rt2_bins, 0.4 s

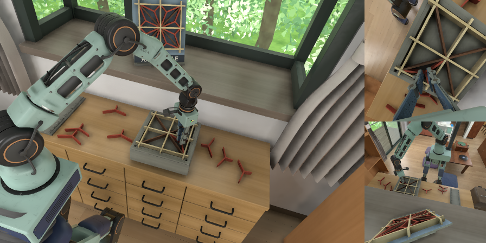R 464 -348 118, -1 0 -100, 70 72 0, 14. Base. Camera -269 -451 934, 71 11 -69, 26 -96 12

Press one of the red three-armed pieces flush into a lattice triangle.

0 128 131 139 128 128 130 222 128 128 128
